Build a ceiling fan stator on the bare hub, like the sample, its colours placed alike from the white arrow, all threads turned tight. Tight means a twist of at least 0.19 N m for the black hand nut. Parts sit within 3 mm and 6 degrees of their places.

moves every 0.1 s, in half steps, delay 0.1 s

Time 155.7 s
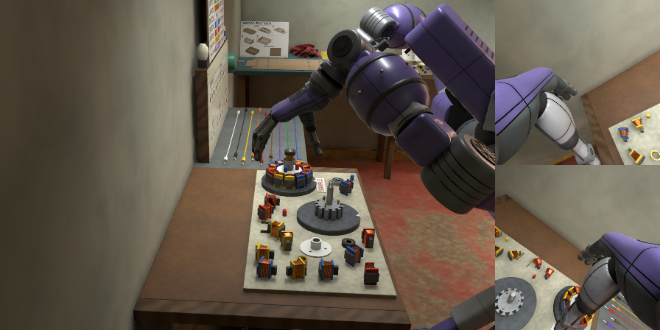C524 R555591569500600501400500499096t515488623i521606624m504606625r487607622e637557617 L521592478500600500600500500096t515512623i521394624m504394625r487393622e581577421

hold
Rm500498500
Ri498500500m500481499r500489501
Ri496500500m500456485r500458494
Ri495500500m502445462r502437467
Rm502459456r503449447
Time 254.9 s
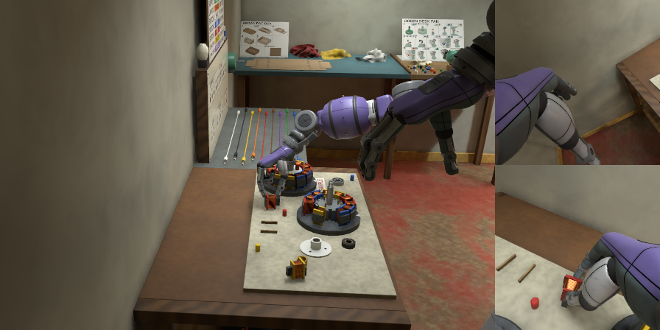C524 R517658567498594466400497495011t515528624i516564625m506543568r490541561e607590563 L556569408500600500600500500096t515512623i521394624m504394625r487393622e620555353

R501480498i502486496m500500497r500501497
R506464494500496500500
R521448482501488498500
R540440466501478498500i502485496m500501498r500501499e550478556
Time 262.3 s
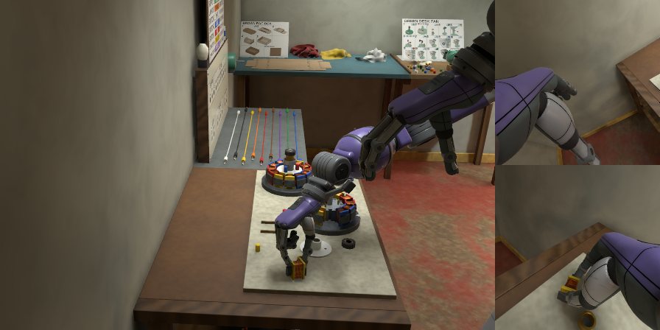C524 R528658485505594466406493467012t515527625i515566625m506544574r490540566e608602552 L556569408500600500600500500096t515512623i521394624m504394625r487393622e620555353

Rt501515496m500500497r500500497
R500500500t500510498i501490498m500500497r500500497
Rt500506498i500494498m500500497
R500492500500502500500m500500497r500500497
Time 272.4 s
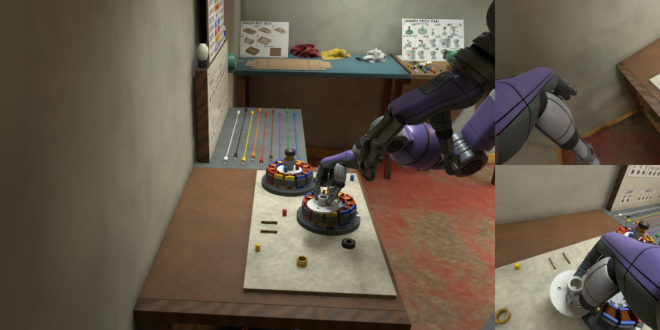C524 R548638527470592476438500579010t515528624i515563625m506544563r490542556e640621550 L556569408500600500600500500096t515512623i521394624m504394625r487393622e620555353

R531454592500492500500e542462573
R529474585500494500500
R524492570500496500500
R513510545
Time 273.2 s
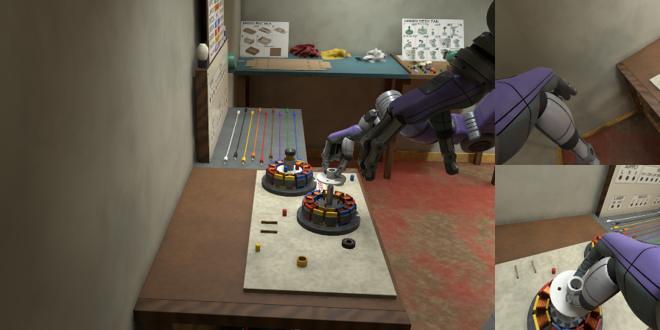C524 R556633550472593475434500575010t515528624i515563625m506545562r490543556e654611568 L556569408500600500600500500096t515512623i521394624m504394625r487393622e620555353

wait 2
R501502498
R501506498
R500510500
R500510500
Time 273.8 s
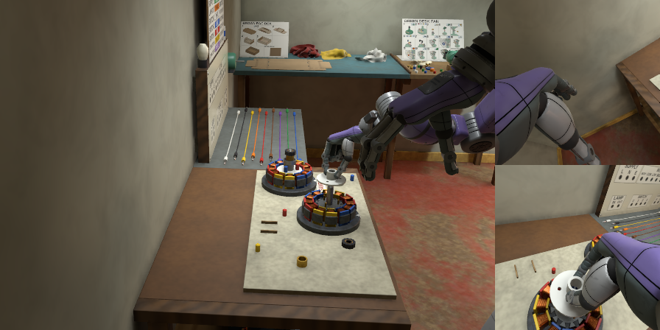C524 R556634550472593475434500575010t515528624i515563625m506545562r490543556e654612568 L556569408500600500600500500096t515512623i521394624m504394625r487393622e620555353

R502512501
R502512501
R500512500
R498512499
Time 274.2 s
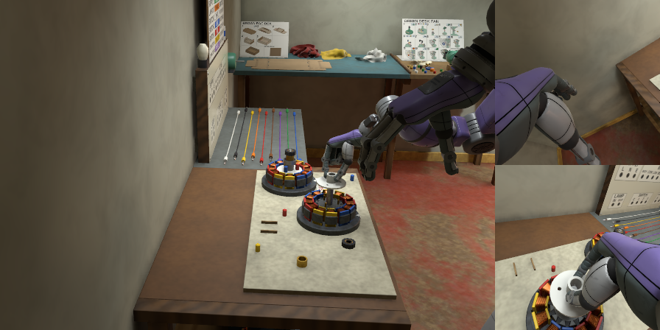C524 R556636550472593475434500575010t515528624i515563625m506545562r490543556e655612567 L556569408500600500600500500096t515512623i521394624m504394625r487393622e620555353

R500512500
R500510500
R500510500
R500512500
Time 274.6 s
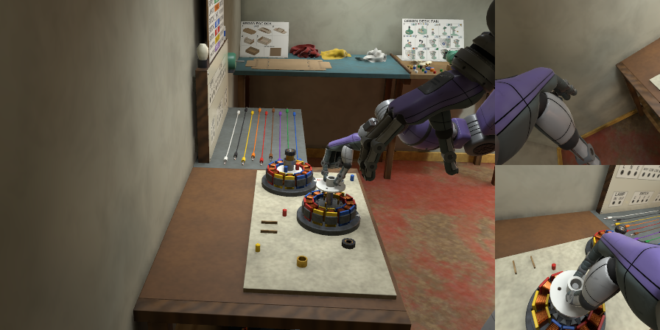C524 R556638550472593475434500575010t515528624i515563625m506545562r490543556e656613567 L556569408500600500600500500096t515512623i521394624m504394625r487393622e620555353

R500512500
R500510500
R500510500
R500512500
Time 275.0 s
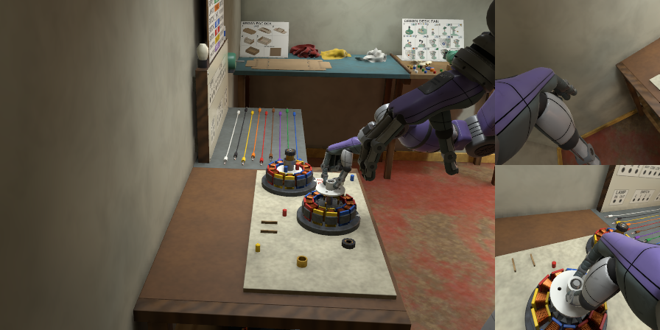C524 R556641550472593475434500575010t515528624i515563625m506545562r490543556e656613566 L556569408500600500600500500096t515512623i521394624m504394625r487393622e620555353

R500512500
R500512500
R500510500
R500510500
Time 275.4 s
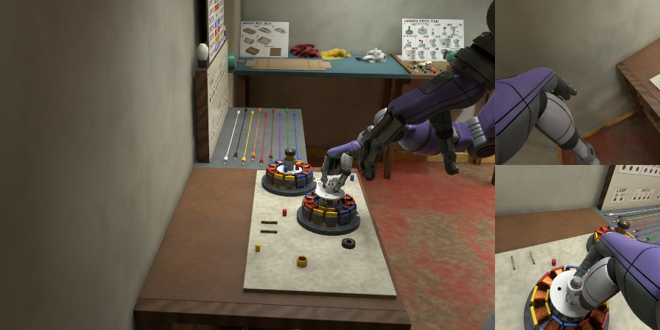C524 R556644550472593475434500575010t515528624i515563625m506545562r490543556e657614565 L556569408500600500600500500096t515512623i521394624m504394625r487393622e620555353

R500512500
R500512500
R500512500
R500510500e501498503
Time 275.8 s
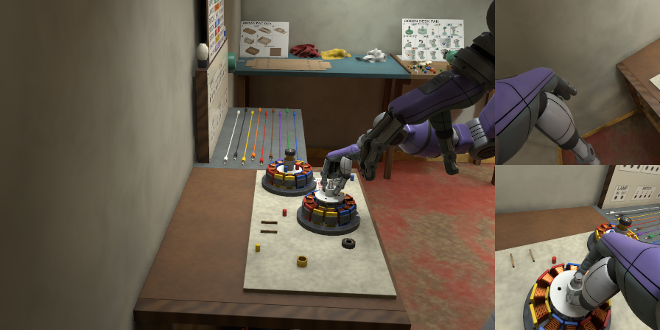C524 R556646550472593475434500575010t515528624i515563625m506545562r490543556e658615564 L556569408500600500600500500096t515512623i521394624m504394625r487393622e620555353

R502510501
R502512501
R500512500
R500510500
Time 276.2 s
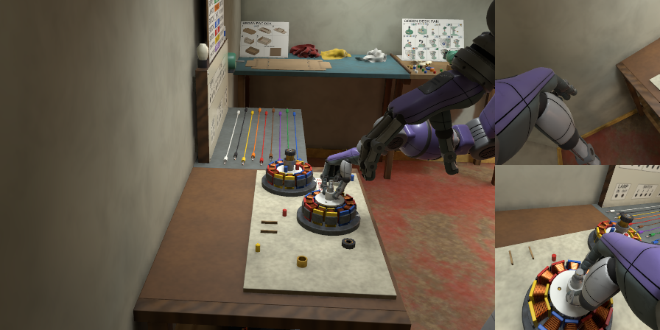C524 R556649550472593475434500575010t515528624i515563625m506545562r490543556e658615564 L556569408500600500600500500096t515512623i521394624m504394625r487393622e620555353

R500510500
R500512500
R500508500
hold
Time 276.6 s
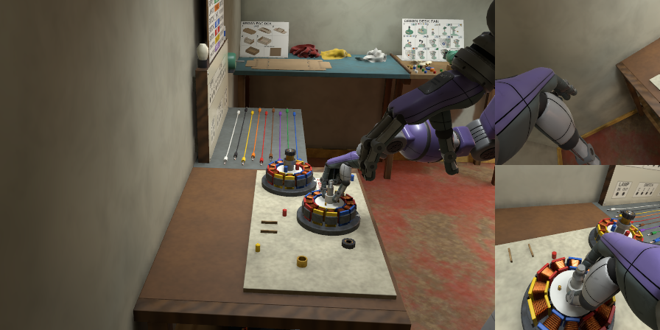C524 R556651550472593475434500575010t515528624i515563625m506545562r490543556e659615564 L556569408500600500600500500096t515512623i521394624m504394625r487393622e620555353

hold
R500502500t502510498i502491498
Rt500502500i500498500
Rt500499500i500501500
R500496500t500499500i500501500
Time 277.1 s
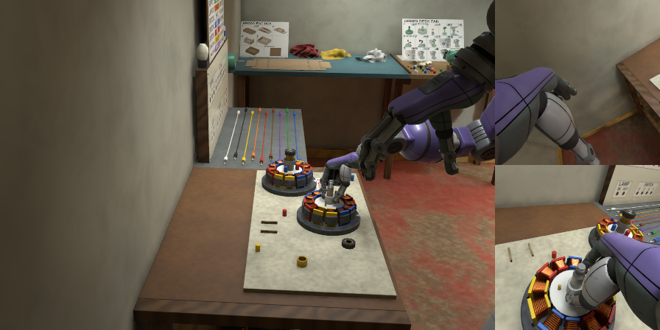C524 R556651550472593475434500575012t515527625i515564626m506545562r490543556e659615563 L556569408500600500600500500096t515512623i521394624m504394625r487393622e620555353

R500482500t500498500i500501500
R497462497501502498500t500498500i500502500
R488440487501504496500t500494500i500506500m500500502r500499503
R472428477503506497500t500496500m500499506r500499505
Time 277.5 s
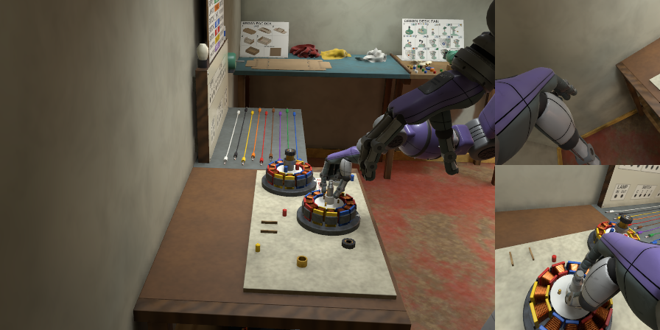C524 R555646550472593476435500576015t515525625i515566626m506545562r490543556e658615564 L556569408500600500600500500096t515512623i521394624m504394625r487393622e620555353

R438458467506508496500r500499505
R408500465505512493500m500500506r500499506e387508453
R403542491505512491500m500500506r500499505e404502455
R412570521507512492500m500500502r500499504e426496463
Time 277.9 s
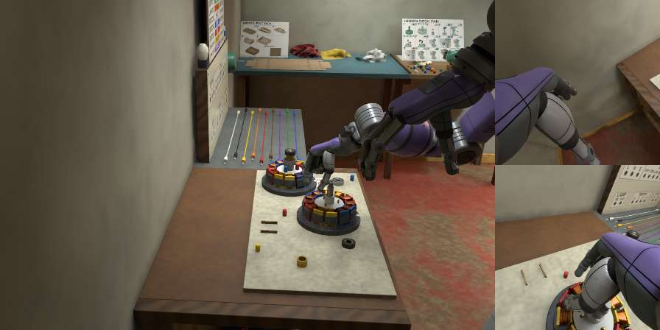C524 R543639544474594480440500580021t515522625i515571626m506544568r490541561e640616558 L556569408500600500600500500096t515512623i521394624m504394625r487393622e620555353

R438578543506510494500m500500502
R456568552503508497500m500500502
R474556542503506499500r500500501
R489540526
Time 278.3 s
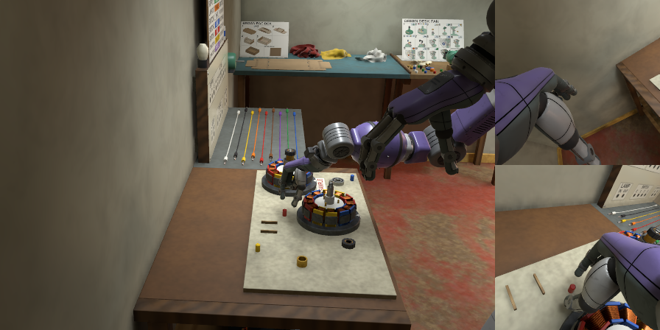C524 R528656553478597485446501584021t515522625i515572626m507544573r490540565e627615552 L556569408500600500600500500096t515512623i521394624m504394625r487393622e620555353

R498522512m500500501
R501508504
hold
hold
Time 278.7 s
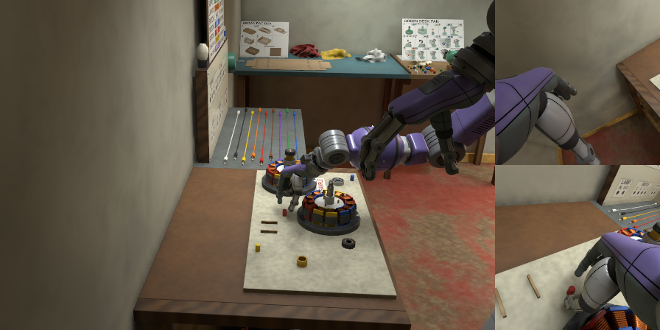C524 R527659555478597486447500585021t515522625i515571626m507544574r490540566e626615551 L556569408500600500600500500096t515512623i521394624m504394625r487393622e620555353

R500518500t501504500i500495500
R499532502t501506500i500493500
R500526500t500506500i500493500
R500510500500502500500t500505500i500493500
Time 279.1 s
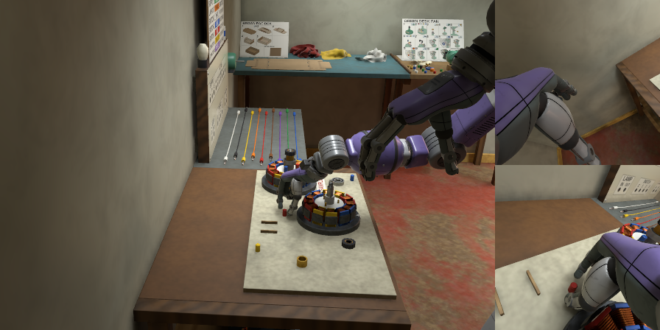C524 R527664555478597486447500585014t515526625i515566626m507544574r490540566e626615550 L556569408500600500600500500096t515512623i521394624m504394625r487393622e620555353

Rt499505500i500493500
Rt500505500i501493500
Rt500505500i501493500
Rt500505500i501493500
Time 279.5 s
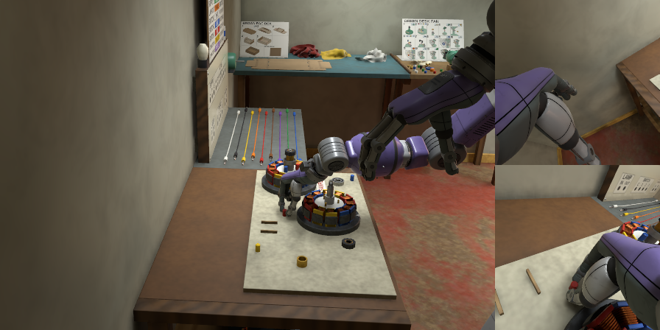C524 R527664555478597487448500585005t515531625i516559626m507544574r490540566e626616550 L556569408500600500600500500096t515512623i521394624m504394625r487393622e620555353

Rt500503500
Rt500505498i501493497m500500499r500500499
R500502500t501508497i502490496m500500497r500500497
Ri501492496
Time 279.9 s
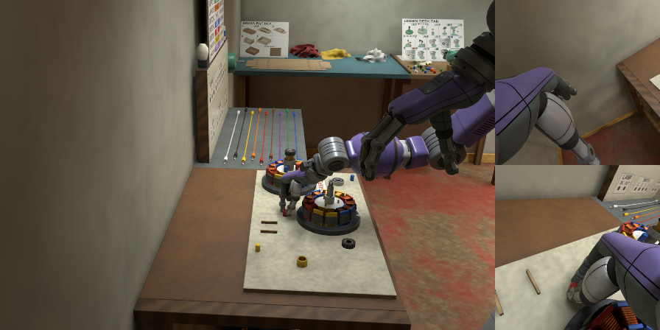C524 R527664555478597487448500585002t515532625i516555626m507544574r490540566e626616550 L556569408500600500600500500096t515512623i521394624m504394625r487393622e620555353

Rt501511497i501491497m500500497r500500497
Rt501510498m500500497r500500497
Rt501509498m500500497r500500497
hold
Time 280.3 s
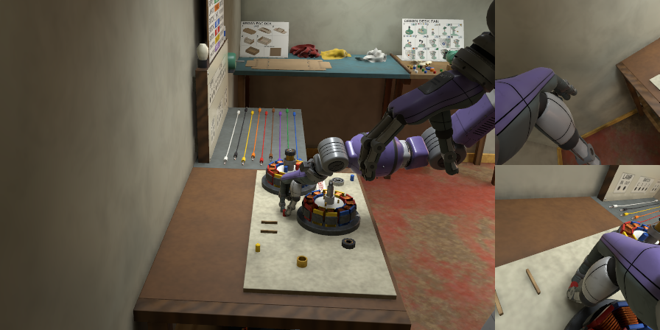C524 R527664555478597487448500585001t515534624i516556626m507544570r490540562e626616550 L556569408500600500600500500096t515512623i521394624m504394625r487393622e620555353

R502498501i502490497m500500497r500501497
R503482499
R507464498
R522442497500504500500m500501498r500501499
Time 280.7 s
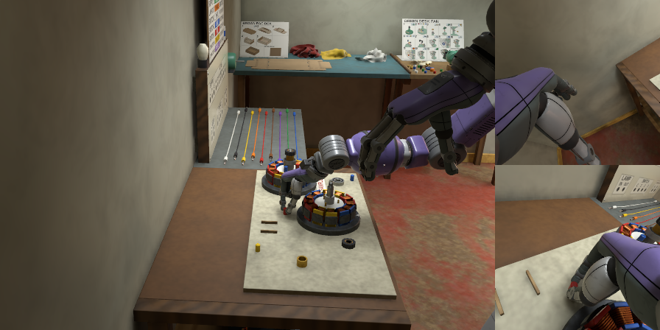C524 R527663555478597487448500585001t515534625i516556626m507544567r490541559e626616550 L556569408500600500600500500096t515512623i521394624m504394625r487393622e620555353

R540424495498510499500
R558408491499514497500e527498525
R572402490501518498500e525496524
R581404487501520498500
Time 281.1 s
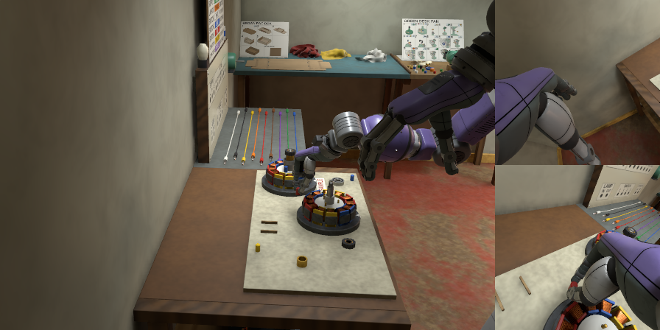C524 R537644554477597488455500589001t515534625i517556626m507545565r490542558e631615554 L556569408500600500600500500096t515512623i521394624m504394625r487393622e620555353

R588420487499518497500
R597460486499518497500
R590510488499518497500
R560554492499516497500e558518493
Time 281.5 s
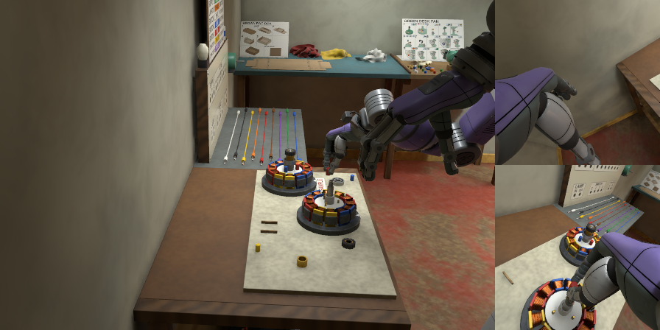C524 R554631551475596491466500594001t515534625i517556626m507545565r490542558e639617557 L556569408500600500600500500096t515512623i521394624m504394625r487393622e620555353

R527580495499510497500
R507574498501506498500
R503552499500502500500
R502526501
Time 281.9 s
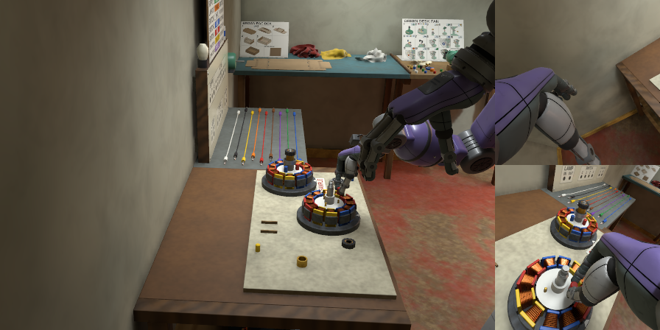C524 R562645550476597492474501597001t515534625i517556626m507545565r490542558e649620554 L556569408500600500600500500096t515512623i521394624m504394625r487393622e620555353

hold
R500500500
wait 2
R500502500
R500504500498500499500
R500506500
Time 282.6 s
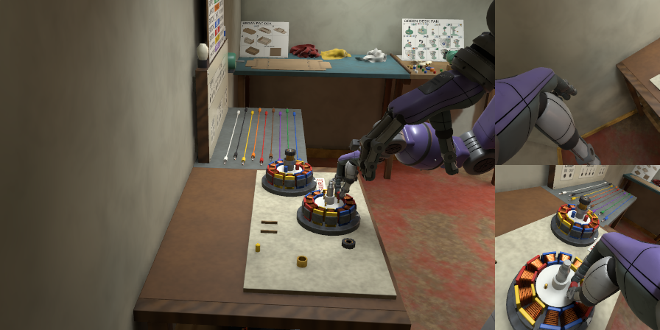C524 R562648550475597492474501597001t515534625i517556626m507545565r490542558e650621554 L556569408500600500600500500096t515512623i521394624m504394625r487393622e620555353

R499510502
R500512500
R500508500
Rt502509498i501490497
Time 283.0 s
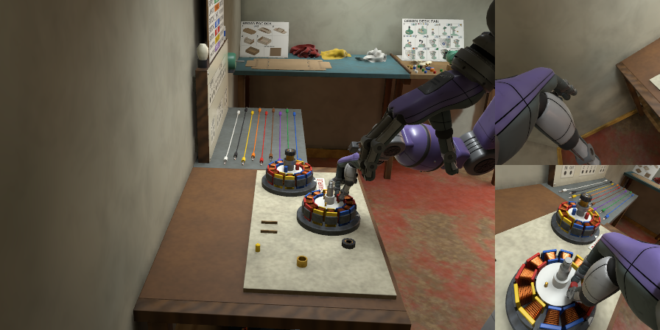C524 R562650550476597491474502597001t515534625i517556626m507545565r490542558e651621553 L556569408500600500600500500096t515512623i521394624m504394625r487393622e620555353

hold
hold
Rt502510497
R500502500t502515495i503484494
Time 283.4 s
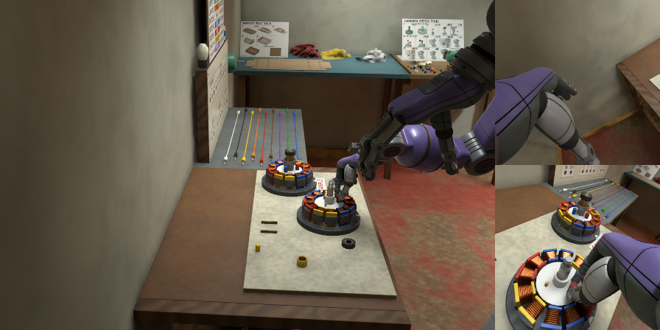C524 R562650550476597491474502597002t516533625i516556626m507545565r490542558e651621553 L556569408500600500600500500096t515512623i521394624m504394625r487393622e620555353

Rt503521492i504479491
R500506500t502520493m500500499r500501499
R500510500t502520493i503478491
R501512498m500500498
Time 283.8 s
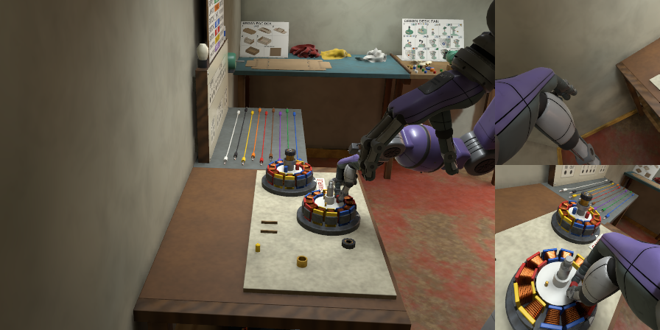C524 R562651550476597491474502597001t516534625i516555626m507545564r490542557e651621553 L556569408500600500600500500096t515512623i521394624m504394625r487393622e620555353

R501514498
R500514500
hold
R498508499
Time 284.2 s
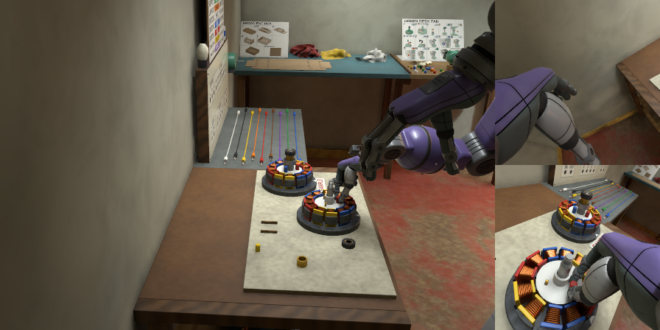C524 R562652550475596492474502597000t514535624i520554627m507545563r490543557e651621553 L557569408500600500600500500096t515512623i521394624m504394625r487393622e620555353

R498502499t506520493i500479491r499500499
R498498499
R500494500
hold
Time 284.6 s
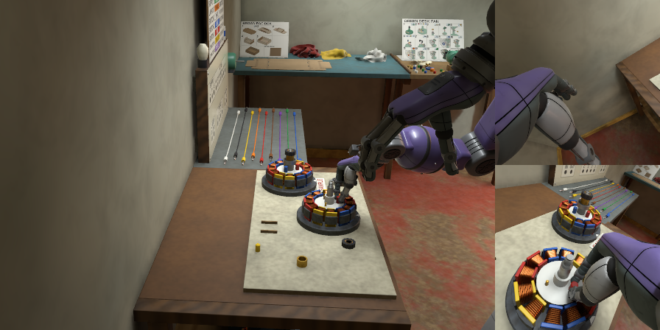C524 R562651550475597492474502597001t513534624i516555626m507545563r489543556e651621553 L556569408500600500600500500096t515512623i521394624m504394625r487393622e620555353

R500496500
hold
hold
Rt504514496i502486495
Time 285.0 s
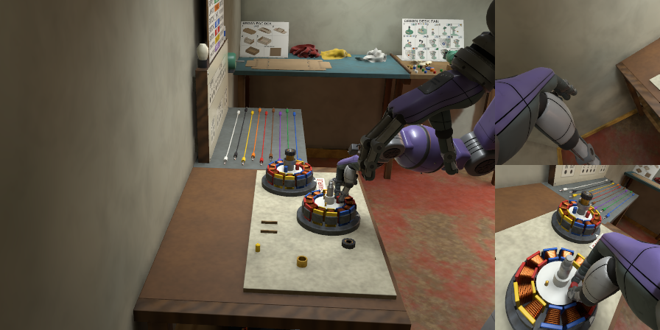C524 R562651550476597491474502597001t514534625i516555626m507545563r489543556e651621553 L556569408500600500600500500096t515512623i521394624m504394625r487393622e620555353

R501498498t501503499i501497499
R501500498t500499500i500501500
R500502500t500499500i500501500
Rt500498500i499501500
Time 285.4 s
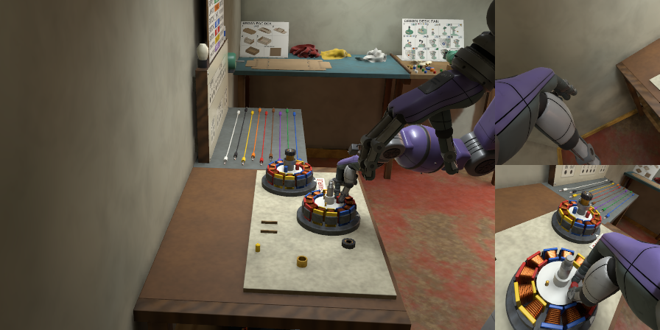C524 R562651550475597492474502597003t514533625i516557627m507545563r489543556e651621553 L556569408500600500600500500096t515512623i521394624m504394625r487393622e620555353

Rt500498500i499502500
R502488501t501494500i499509499m500500502r500499502e497496509
R500470500500498500500t501492500i499512499m500497504r501498506
R496444499503490499500t501496500i499508499m500500505r501497507
R487424500501480496500t501500500m500498506r501498506
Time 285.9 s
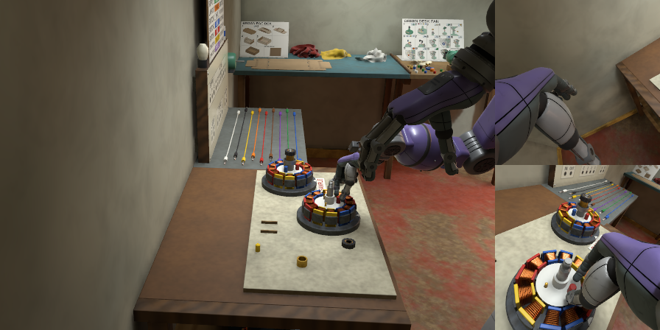C524 R562649550476597492474502597010t514528625i515562626m507545564r489542557e650620554 L556569408500600500600500500096t515512623i521394624m504394625r487393622e620555353

R467414499502470494500m499500507r500499504
R443412492503462492500i500499500r500500503e423464530
R417430483505456491500
R399462472505452491500m500501502
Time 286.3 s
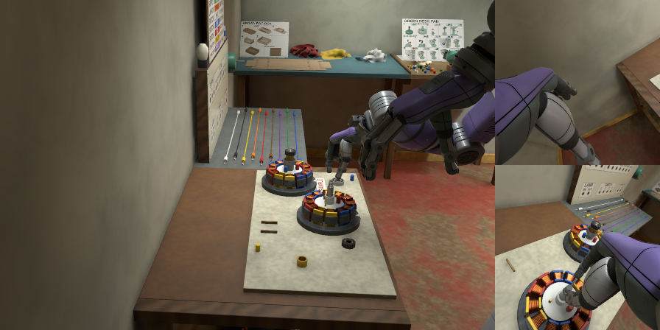C524 R555630549481598489454501589013t515527625i515568626m506543572r490540565e639615560 L556569408500600500600500500096t515512623i521394624m504394625r487393622e620555353

R393494459506448494500
R395518449506446494500
R406538443508448496500
R413550435508446496500
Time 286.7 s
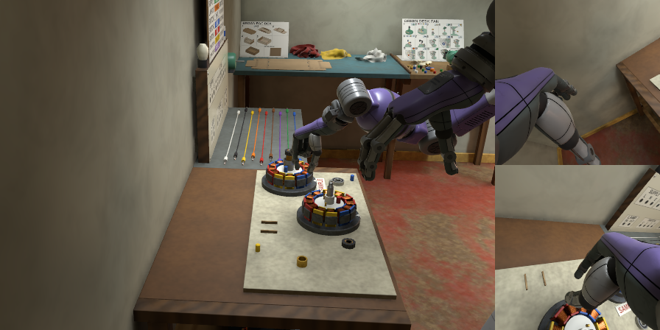C524 R534628541493599489424502565013t515527625i515567626m506543574r490540566e621608557 L556569408500600500600500500096t515512623i521394624m504394625r487393622e620555353

R423562430507448498500
R431566426508450501500
R441572421508452501500
R450574420508456501500
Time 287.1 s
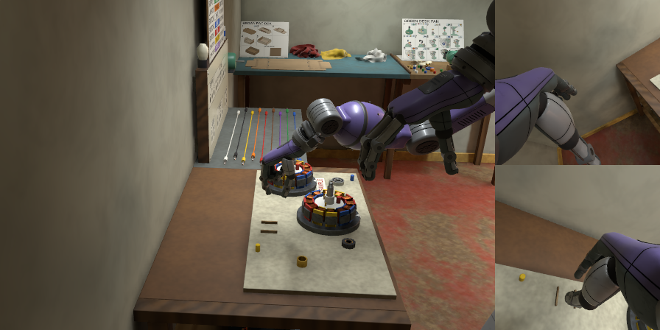C524 R517639527499600494405501532013t515527625i515567626m506543574r490540566e610606549 L556569408500600500600500500096t515512623i521394624m504394625r487393622e620555353

R463572431506464500500
R474564442504472501500
R486552463503482503500
R495542479501490503500
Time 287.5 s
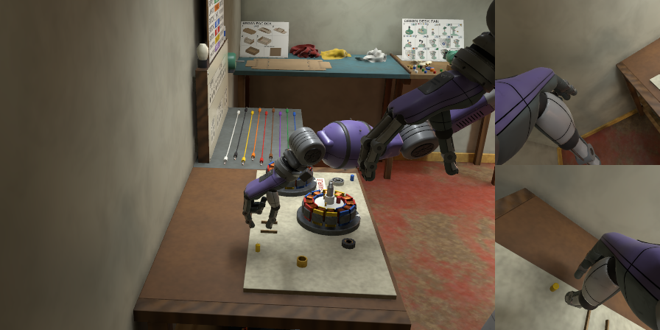C524 R508654513501600499400501505013t515527625i515567626m506543574r490540566e602604538 L556569408500600500600500500096t515512623i521394624m504394625r487393622e620555353

R499524491
hold
hold
hold
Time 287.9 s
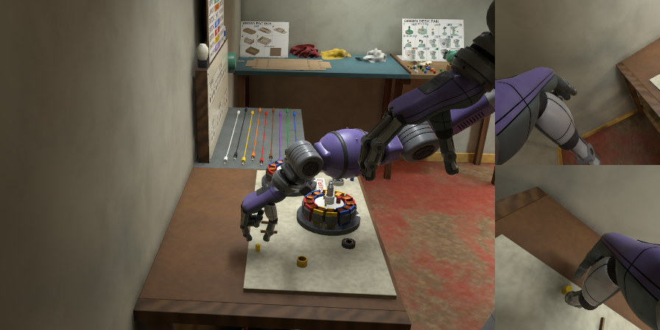C524 R507659510500600500400500500013t515527625i515567626m506543574r490540566e602604535 L556569408500600500600500500096t515512623i521394624m504394625r487393622e620555353

R500518500t500504500i501496500
R500534500t500506500i501494500
R502528501t500506500i501494500
R500512500t500506500i500494500
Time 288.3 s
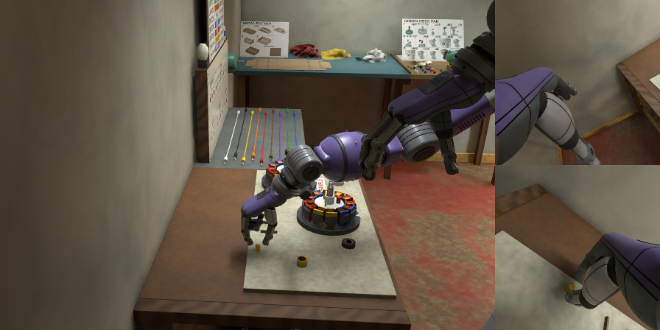C524 R507663510500600500400500500009t515530625i516564626m506544574r490540566e602605533 L556569408500600500600500500096t515512623i521394624m504394625r487393622e620555353

Rt500506500i500494500
Rt499506500i500494500
Rt500503499i501497499
Rt500507497i501493497m500500499r500500499
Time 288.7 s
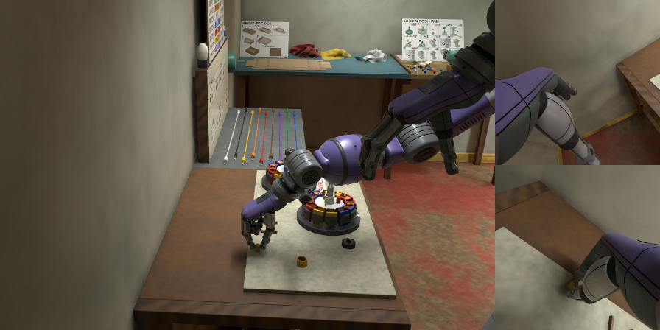C524 R507664510500600500400500500001t515535625i516559626m506544574r490540566e602605533 L556569408500600500600500500096t515512623i521394624m504394625r487393622e620555353

Rt501508497i501492497m500500497r500500497
Rt501509497i501491497
Rm500500497r500500497
Rm500500497r500500497
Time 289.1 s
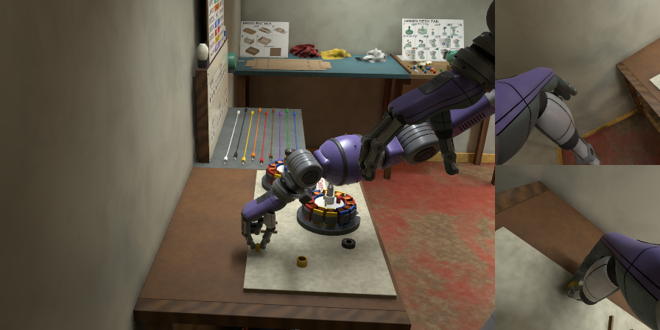C524 R507664510500600500400500500000t515536625i516558626m506544572r490540563e602605533 L556569408500600500600500500096t515512623i521394624m504394625r487393622e620555353

Rm500500497
Rm500500497r500500497
R499496502
R501482503500498500500m500500497r500501498
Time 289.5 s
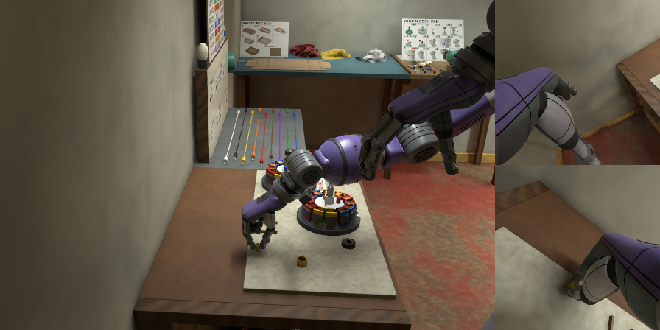C524 R507664510500600500400500500000t515536624i516558626m506544568r490540560e602605533 L556569408500600500600500500096t515512623i521394624m504394625r487393622e620555353

R502464507
R508448531500496500500
R516434557500494500500m500500498r500501499e518488568
R530432583500490500500
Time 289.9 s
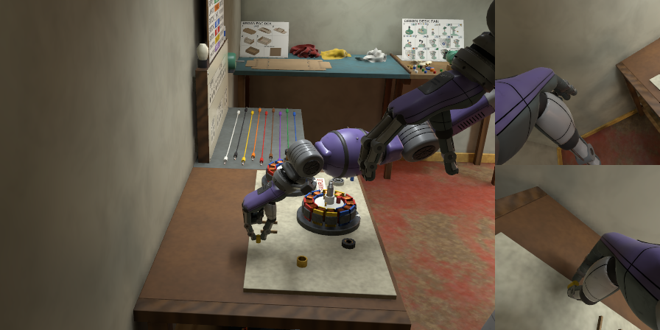C524 R508657513500600500400500499000t515536624i516558626m506544566r490541558e603604538 L556569408500600500600500500096t515512623i521394624m504394625r487393622e620555353

R546438597499488502500
R562446599497486501500
R574452597498484499500
R588460591500484500500
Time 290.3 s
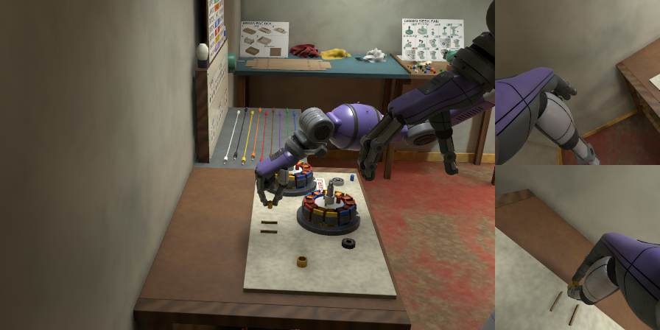C524 R517644532498600500400498491000t515536624i516558626m506544564r490542557e613602558 L556569408500600500600500500096t515512623i521394624m504394625r487393622e620555353

R596470581500486500500
R610482574498486499500
R613498558498486499500
R599524538498490499500
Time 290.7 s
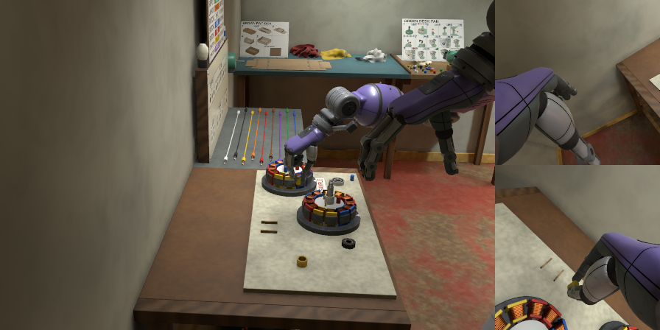C524 R537637550497600500402497480000t515536624i516558626m506544564r490542557e633595578 L556569408500600500600500500096t515512623i521394624m504394625r487393622e620555353

R572546519498492499500
R539554510
R511544504
R502528501
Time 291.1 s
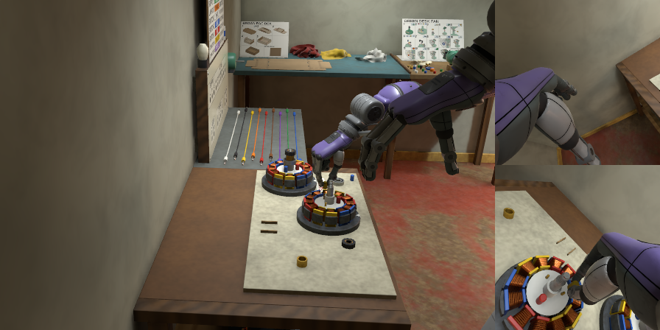C524 R553644555496600499404496474000t515536624i516558626m506544564r490542557e648589586 L556569408500600500600500500096t515512623i521394624m504394625r487393622e620555353

Rt502509498
hold
hold
hold
